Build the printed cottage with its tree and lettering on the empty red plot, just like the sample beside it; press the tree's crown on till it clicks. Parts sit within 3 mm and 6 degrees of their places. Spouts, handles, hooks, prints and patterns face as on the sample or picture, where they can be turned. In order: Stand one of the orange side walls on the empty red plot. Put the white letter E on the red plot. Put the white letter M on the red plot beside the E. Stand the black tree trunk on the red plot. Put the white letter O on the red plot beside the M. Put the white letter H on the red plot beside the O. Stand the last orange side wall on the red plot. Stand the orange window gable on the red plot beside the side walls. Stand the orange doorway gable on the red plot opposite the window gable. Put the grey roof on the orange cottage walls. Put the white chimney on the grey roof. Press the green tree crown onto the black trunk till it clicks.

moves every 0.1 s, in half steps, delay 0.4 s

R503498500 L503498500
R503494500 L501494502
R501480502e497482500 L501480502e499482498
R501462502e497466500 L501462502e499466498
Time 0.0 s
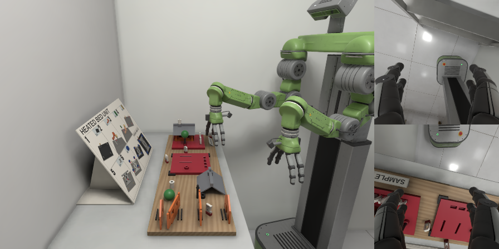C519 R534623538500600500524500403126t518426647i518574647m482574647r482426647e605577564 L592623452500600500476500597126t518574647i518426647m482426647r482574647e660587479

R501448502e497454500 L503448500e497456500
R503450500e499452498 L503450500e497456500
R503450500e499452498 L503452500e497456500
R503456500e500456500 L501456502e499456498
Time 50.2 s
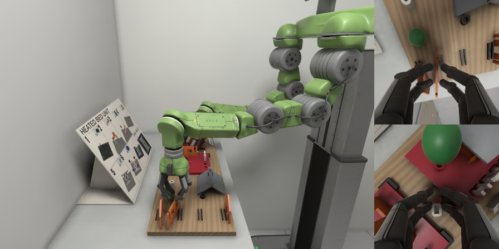C519 R505640544474593527573500569013t518486647i518515647m482517646r482481647e597584543 L486625418500600500596500471013t518515647i518485647m482485647r482514647e561561435

Rt500502499i500497499m500496499r500505499
Rt500505497i500493496m500491497r500510497
R502502503500500500500t500502498i500496497m500494498r500507498
hold
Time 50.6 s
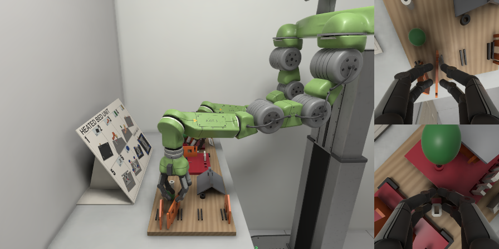C519 R506640544474593527573500569001t518492647i518509647m482518647r482481647e597584543 L486625418500600500596500471013t518515647i518485647m482485647r482514647e561561435

Rt500502499m500496499
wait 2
R501494502
R504490502
R503484500
R503484500
hold
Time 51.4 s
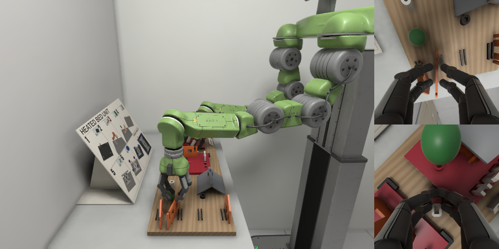C519 R506640544475593527573500569000t518494646i518507646m482516646r482482647e597584543 L486625418500600500596500471013t518515647i518485647m482485647r482514647e561561435

R501496502
hold
hold
R503482500 L507486515503506500500
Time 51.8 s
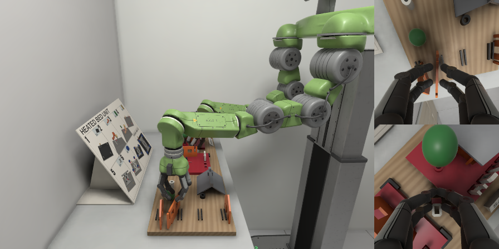C519 R506638544475593527573500569000t518494646i518507646m482517647r482483646e597584543 L486625418500600500596500471013t518515647i518485647m482485647r482514647e561561435

R503464500 L511472532507514502500t500502500i500498500m500498500r500503500
R503450500 L518460557514526505500t500505500i500496500m500496500r500505500
R504446502 L523454580519536505500i500496500m500496500
R502444503 L526448596523544507500
R501446502 L529448604526548511500
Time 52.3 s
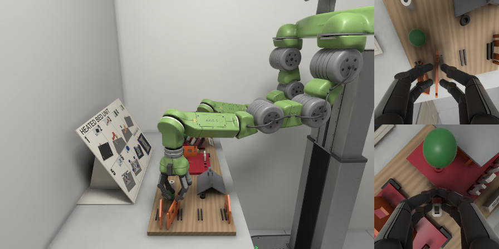C519 R506636544475593527573500569000t518494646i518507646m482517647r482483646e597583543 L486624419500600501595500470013t518515647i518485647m482485647r482514647e562561436

R500446500 L528448607525548513500
R502446499 L528450607527548515500
R503444498497502500500 L528448607526548518500
R501446492493504498500 L528448607525546519500
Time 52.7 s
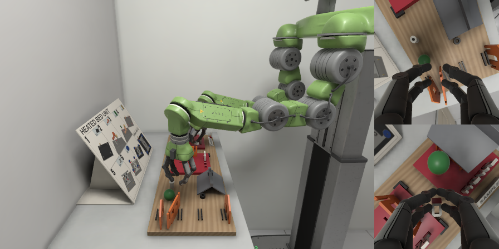C519 R506627544474593527573500569000t518494646i518507646m482517647r482483646e597580543 L489616431497599511587508452021t518519647i518482647m482482647r482518647e568560439

R501448474481514495500 L530448608524546522500
R502454456467524490500 L528450607524544525500e525510519
R502468440455532484500 L526456601524542525500e521516517
R504484429449538479500e470484500 L525466589520536523500e515518516
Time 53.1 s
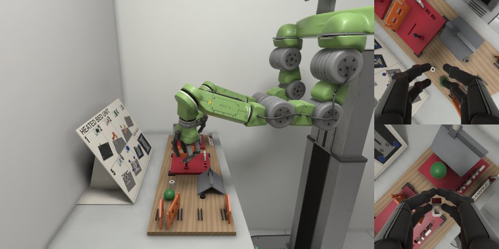C519 R506614544475593527573500568000t518494646i518507646m482517647r482483646e595575543 L495604456493595532561529426022t518519647i518481647m482481647r482519647e575560444

R503492425448540474500 L518484567515526516500
R503492425450540470500 L512500542510516510500
R501492426452540466500 L506504518506508505500
R503496425452540464500 L504502505
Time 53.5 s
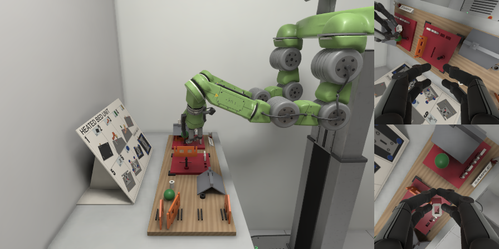C519 R506605535484598509583508556000t518494646i518507646m482517647r482483646e588569542 L501594478490587549530549418023t518519647i518481647m482481647r482519647e581561449

R504496429457536463500
R503496435461532465500
R504496449470524470500
R505498466479518479500
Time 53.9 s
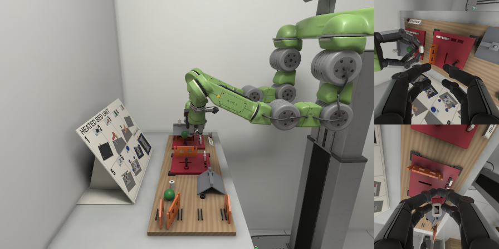C519 R507604519502597476596504526000t518494646i518507646m482517647r482483646e578567543 L503592488490582556514557419023t518519647i518481647m482481647r482519647e583565451

R505500484490510490500
hold
hold
hold
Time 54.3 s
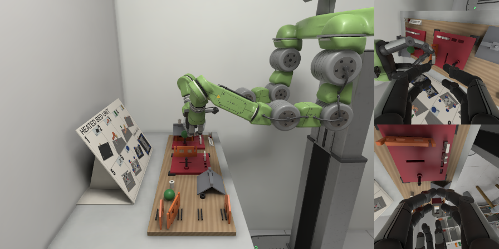C519 R507603504517584449599484505000t518494646i518507646m482517647r482483646e571570543 L503592488490582557514558419023t518519647i518481647m482481647r482519647e583565451

hold
hold
hold
L502510509500502503500t500498499i500503499m500503499r500498499e503498500
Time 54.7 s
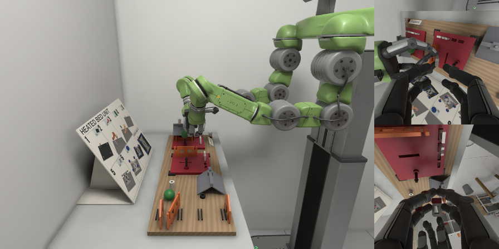C519 R508603502518581445598479502000t518494646i518507646m482517647r482483646e571571544 L503592488490582557514558419023t518519647i518481647m482481647r482519647e583565450

L502520516501504504500t500493498i500509497m500509497r500491497
R503498500 L502524519t500498499i500502499m500502499r500498499
L501522517501502504500t500494499i500508498m500508498r500492498
L500512510t500501501i500497502m500498502r500502502
L502504503t500498499i500503499m500503499r500497499
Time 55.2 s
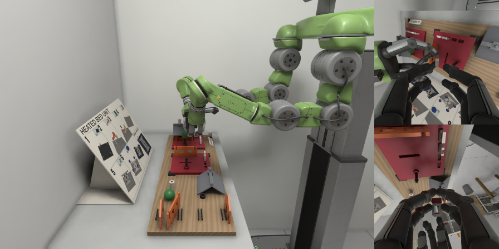C519 R508603502518581445598479502000t518494646i518507646m482517647r482483646e571571544 L503593489490582557513558419022t518519647i518481647m482481647r482519647e583564451

Lt500503501i500496502m500496502r500504502
Lt500502501i500497501m500497501
Lt500500501i500500501m500500501r500500501
Lt500496500i500504500m500504500r500496500
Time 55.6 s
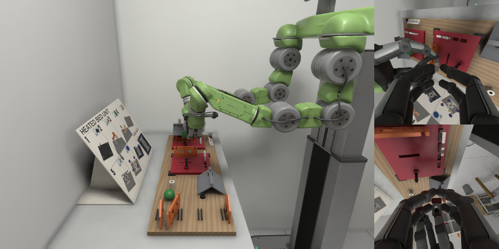C519 R508603502518581445598479502000t518494646i518507646m482517647r482483646e571571544 L503598492489581557510558419010t518514646i518488645m482488645r482512645e584567452

Lt500495500r500495500
Lt500495500i500505500m500505500r500495500
Lt500496500i500504500m500504500r500495500
Lt501500500i500500501m500504500r500495500
Lt500501500i500499500m500505500r500495500
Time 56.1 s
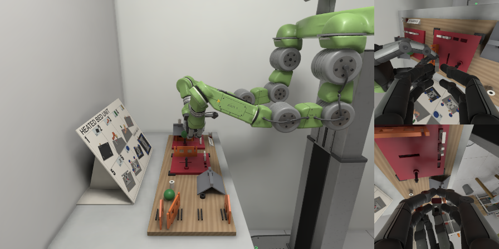C519 R508603502518581445598479502000t518494646i518507646m482517647r482483646e571571544 L503598492488581557510559420012t518514646i518486646m482487646r482514646e584567452

Lt500497499i500505498m500502499r500498499
Lt500491496i500512494m500509495r500491495
Lt500486494i500519491m500516491r500484491
Lt500485493i500521490m500518490r500482490
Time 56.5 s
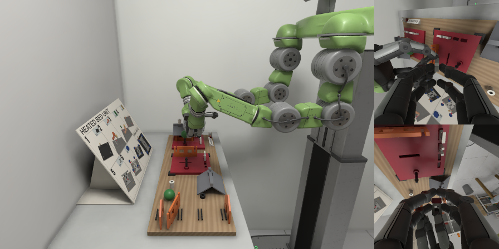C519 R508603502518581445598479502000t518494646i518507646m482517647r482483646e571571544 L503598492489581557510559420006t518511647i518489647m482492646r482508647e584567452

Lt500486494m500517491r500483491
Rt500502499i500497498
hold
hold
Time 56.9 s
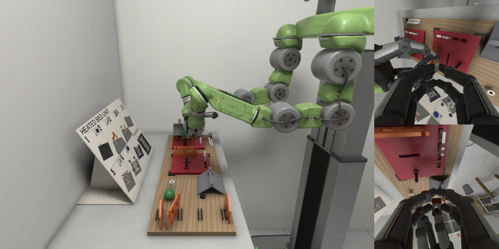C519 R508603502518581445598479502000t518494646i518507646m482517647r482483646e571571544 L503598492489581557510559420003t518509646i518490646m482494645r482505645e584567452

Rt500500499i500498499m500496498r500504498
Rt500493500i500505500m500500499r500500499
Rt500486501i500513501m500504500r500496500
Rt500485501i500515501m500506500r500495500
Rr500495501
hold
Lt500491495i500514493m500514493r500486493
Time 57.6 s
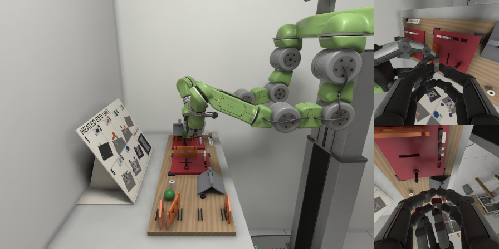C519 R508603502518581445598479502000t518492646i518508646m482517646r482483646e571571544 L503598492488581557510559420002t518509646i518491646m482495645r482505645e585567452

Lt500495498i500508497m500508497r500491497
Lt500496499i500506498m500506498r500493498
Lr500493497
R501490504 Lt500495498i500507497m500507497
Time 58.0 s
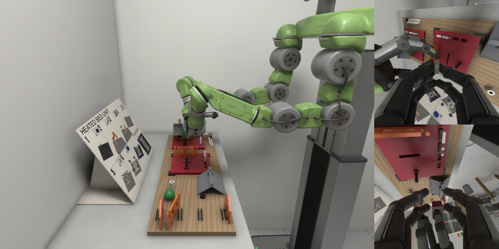C519 R508603502518581445598479502029t518477647i518522647m482523646r482477647e571571544 L503598492488581557510559420000t518507646i518493645m482495645r482505645e584567452

R497476515
R494466525
R493462533
R494468548
